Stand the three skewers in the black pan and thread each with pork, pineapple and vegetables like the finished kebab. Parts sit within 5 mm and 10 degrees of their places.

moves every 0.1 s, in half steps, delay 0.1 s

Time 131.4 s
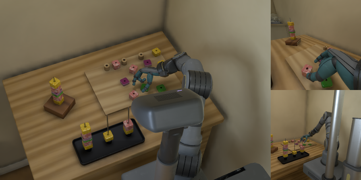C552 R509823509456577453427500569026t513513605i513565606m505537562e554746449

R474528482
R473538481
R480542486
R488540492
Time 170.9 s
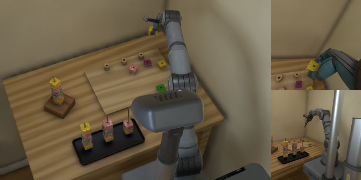C552 R522783550464593507520500598017t513519604i512559605m506538553e542741442

R449498385498416501500
R449502385498414501500
R448504384498414501500
R448504384498416501500
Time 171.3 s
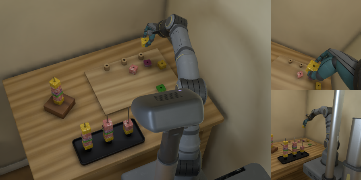C552 R514781531465593490473500596017t513519604i512559605m506538553e546736433

R446504385498416501500
R446504385498416501500
R448506384497416500500
R447506382496416501500
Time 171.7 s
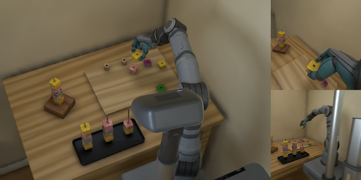C552 R505782512473593476432499574017t513519604i512559605m506538553e547734428

R447504382497416500500
R447504382497414500500
R447504382497414500500
R447504382497416500500
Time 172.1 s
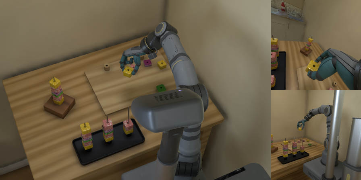C552 R497782492487593466406500535017t513519604i512559605m506538553e545733426

R445504381497416500500
R443504375497418500500
R441504369497424500500
R444504374497438500500t500508499
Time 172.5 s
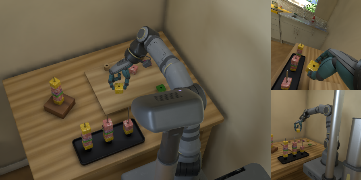C552 R488783472504593464401500488017t513519604i512559605m506538553e543733424

R452502386499458498500
R465502416499476498500
R481500453
hold
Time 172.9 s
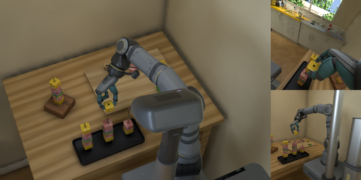C552 R480783453515593466408500460017t513519604i512559605m506538553e541732419

R500500497498498501500
hold
R501500502
R500500503500502500500
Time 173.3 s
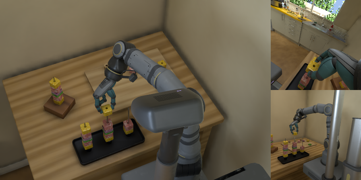C552 R479783451516593466409500458017t512519604i512559605m506538553e541732418

R500510503500506500500
R500522503500510500500
R501530502
R500530500
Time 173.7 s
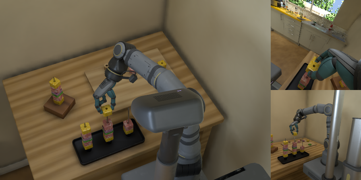C552 R479785451515593466408500460017t512519604i512559605m506538553e541732418

R500530500
R500532500
R501542502
R501552502
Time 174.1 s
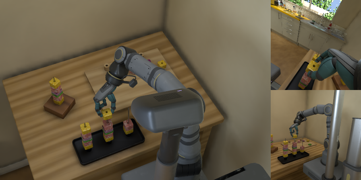C552 R479790451514593465407500462017t512519604i512559605m506538553e541732418

R501552502
R501544502
R501528502
hold
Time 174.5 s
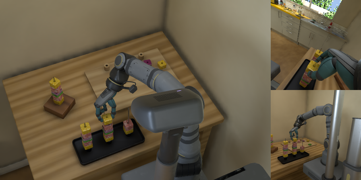C552 R479798451514593465408500462017t512519604i512559605m506538553e541732421

hold
R500500500
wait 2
R501500502t500504499i501496499
Rt500501500i500500501
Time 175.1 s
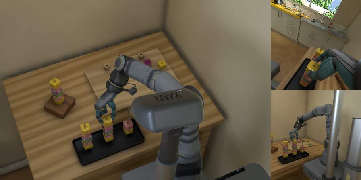C552 R479800451514593465408500462017t512519604i512559605m506538553e541733421

Rt500499500i500501500
R498498507t500498500i500501500
R492492525500504500500t500498500i500502499
R490486553500512500500t500497500i500503500
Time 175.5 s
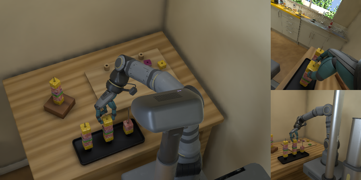C552 R479800451514593465407500462020t512517604i512561606m506538553e541733421

R508482586497530500500t500494500i500506500m500499504
R537482611494548500500t500495500m500499506
R573486619494562500500m500499506
R600490617494570500500m499500505
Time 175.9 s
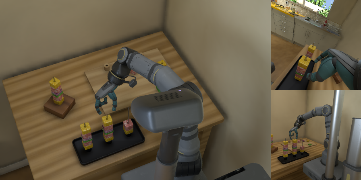C552 R479798462510592462403500475027t512512605i512566605m506537556e541734426

R616494614494576500500m499500504
R623496610493578501500
R625500609493578501500
R624510607493576501500
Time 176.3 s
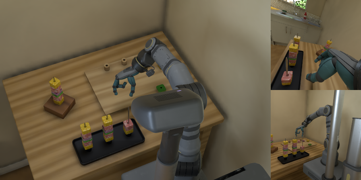C552 R496796481493591458401500516028t512511604i512567605m505536562e545734427

R621526604494578502500
R617546600494578502500
R610566595495578504500
R604584587495576504500
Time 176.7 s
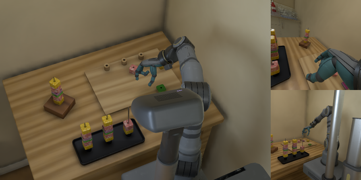C552 R515800498474589462417500556028t512511604i512567605m505536562e549735430

R597596583495572504500
R589600574497566503500
R573590564498550501500
R559574550500532500500
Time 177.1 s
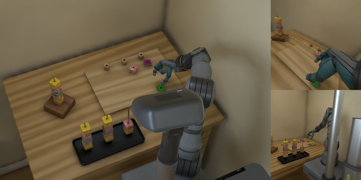C552 R531814512458587473447500585029t512511604i512567605m505536562e554738436

R534546531
R517524517
hold
hold
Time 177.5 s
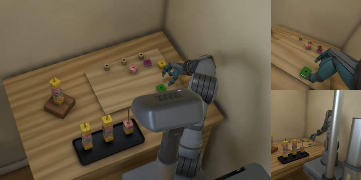C552 R538823519454587479459500591029t512511604i512567605m505536562e557741442

hold
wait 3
R497498500
hold
hold
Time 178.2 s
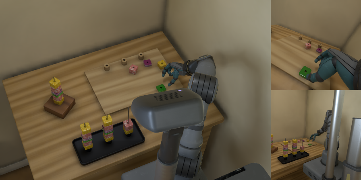C552 R538823519455587479459500591029t512511604i512567605m505536562e557741443

hold
R500500500
hold
R499502498
R492510497
R482522492
R475538490
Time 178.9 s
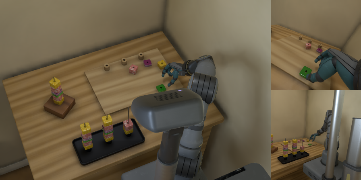C552 R538824519455587479459500591029t512511604i512567605m505536562e556741442

R475548490501502502500
R482552492
R490548495
R496532498
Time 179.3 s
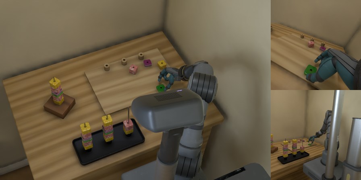C552 R534831517454587480460500591029t512511604i512567605m505536562e557742444

hold
R500506500
hold
hold
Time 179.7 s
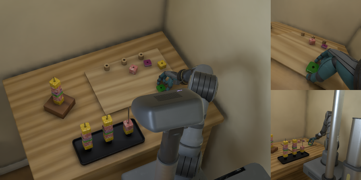C552 R534835517454587480460499592029t512511604i512567605m505536562e557744446

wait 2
Rt500503500i500497500
Rt500505500i500495500
Rt500505500i500495500
Rt500505500i500495500
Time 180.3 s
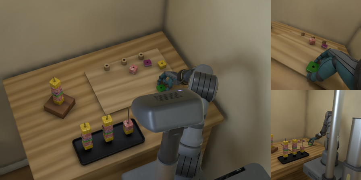C552 R534835517454587480460499592024t512514605i512564605m505536562e557744446

Rt500499500i500494500
Rt501500500i500499500
Rt501504499i501496499
Rt501510498i501493498m501500498
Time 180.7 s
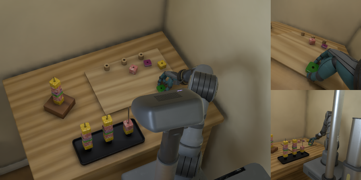C552 R534835517454587480460499592022t513514605i513561606m505536562e557744446

R500496500m501500497
R500476500i501492499
R500448500500498500500m500500497
R498408501500490500500t500507499
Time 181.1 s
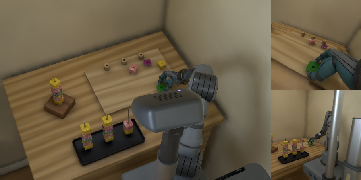C552 R534833517454587480460499592019t513517604i513560605m506536559e557743445

R496376498500478500500m500500497
R487360488498456501500
R478360471499436498500
R464372449497422500500m500500498
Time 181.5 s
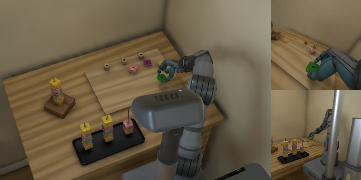C552 R533814516457587474447499585019t513517604i513560605m506536556e555739440

R453388430499416498500
R442408410498414501500
R433422400498414501500m500501498
R428434391498414501500
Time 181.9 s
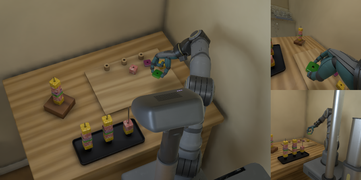C552 R526796504474587458415500552019t513517604i513560605m506536554e553738437

R424442386498412501500
R421454383498412501500
R418466380498412501500
R417480376498414501500
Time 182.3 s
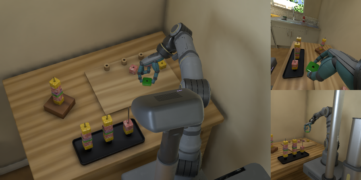C552 R514787485497587450400500506020t513517604i513560605m506537553e549736433

R417492376498418501500
R426502387500436500500
R441506406500458500500
R462506438500478500500
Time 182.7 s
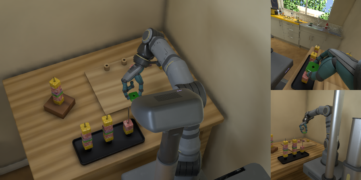C552 R502785466518587454407500464020t513517604i513560605m506537553e544734428

hold
hold
R500500500498500501500
hold
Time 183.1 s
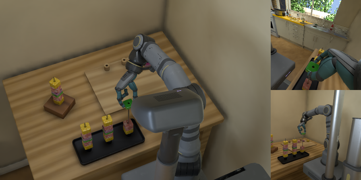C552 R498786460521587455409500458020t513517604i513560605m506537553e543733424

hold
R498508501
R498516501
R498524501
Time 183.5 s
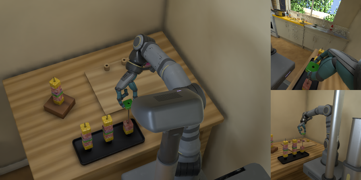C552 R498787460521587455409500458020t513517604i513560605m506537553e543733425

R500528500
R501536502
R501544502
R500564503
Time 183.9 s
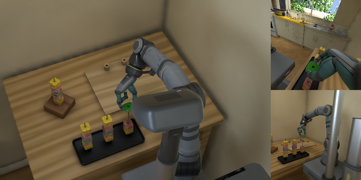C552 R498792460521587454409500458020t513517604i513560605m506537553e543733426

R498582501
R500598500
R500600500
R501584502
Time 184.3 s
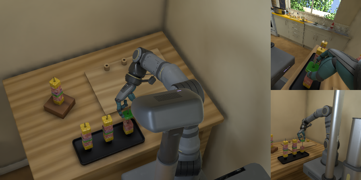C552 R498805460521586454409500458020t513517604i513560605m506537553e543735430

R501564502
R501536502
R500518500
hold
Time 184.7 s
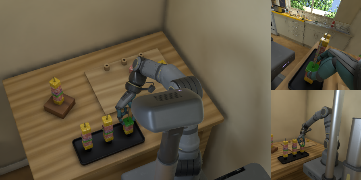C552 R498815460521586454409500458020t513517604i513560605m506537553e542737435

hold
hold
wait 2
R503498500
hold
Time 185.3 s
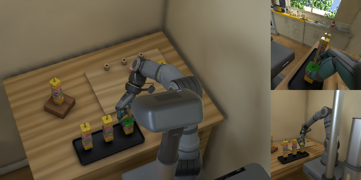C552 R498816460521587455409500458020t513517604i513560605m506537553e542737435

hold
R501500502
hold
hold
Rt501504500i500496499
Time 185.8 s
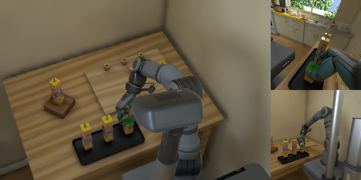C552 R498816460521587455409500458020t513517604i513560605m506537553e542737435

R501500502t501500500i500499500
Rt500499500i500501500
R500498506t499499500i500502500
R491492526500506500500t499498500i500502500
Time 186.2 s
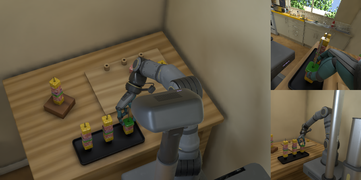C552 R498816460521587455409500458022t513515604i513561606m506537553e542737435

R483488557500516500500t500497500i500503500
R490488596500536500500t500497500i500503500
R503494624500556500500t500499500i500504500m500499504
R526502638500572500500i500502500m500499506
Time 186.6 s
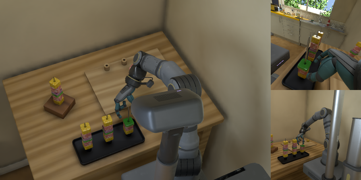C552 R496814470516587452405500469026t513512604i513565606m506537553e542739439

R543510642500580500500m500499506
R554514643500584500500m500500505
R559516642500586500500m500500504
R559518639501586502500
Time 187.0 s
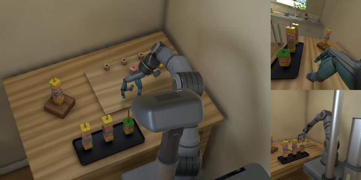C552 R502816492494586450401500512026t513512604i513566605m506536560e546743446

R558518638501586502500
R558518638501586502500
R558516638502586499500
R558518638502586499500
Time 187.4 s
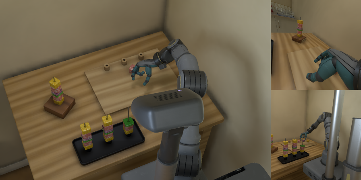C552 R510818515471586458418500557026t513512604i513566605m506536562e550746451

R556518639502584499500
R556518639500584500500
R555516638500578500500
R547514623503560500500
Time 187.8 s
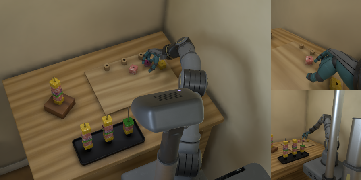C552 R519821538456586475452501588026t513512604i513566605m506536562e551751455

R539512601503540500500
R525508566
R513504534502510499500
hold
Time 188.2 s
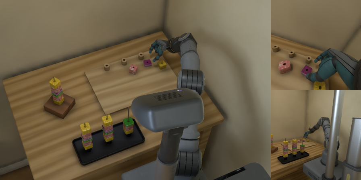C552 R524823554451586486473501596026t513512604i513566605m506536562e551759462

R500500503
hold
hold
R489510496
R479520494
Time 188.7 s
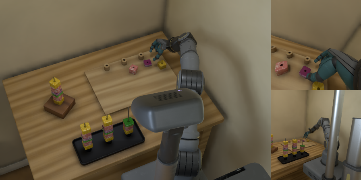C552 R525824555452587487474500596026t513512604i513566605m506536562e551759462

R471536491
R469546492
R478552493
R487548498
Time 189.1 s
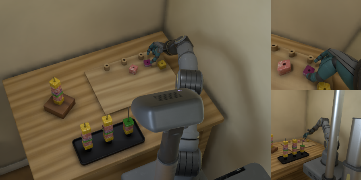C552 R521828554452587487474500596026t513512604i513566605m506536562e550760463

R497532500
hold
R500504500
hold
